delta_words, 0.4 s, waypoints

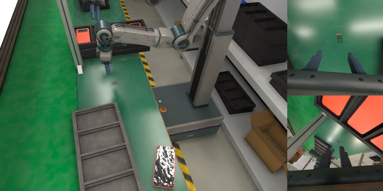R -261 577 1094, 4 70 -71, 64 53 56, 21. L -165 683 803, -1 100 8, 4 8 -100, 64. Camera 1553, 1 74 67, 100 -1 0

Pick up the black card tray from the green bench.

R right 0 L left 2 down 36 near 9 tipnear 4 ccw 16 tipright 1
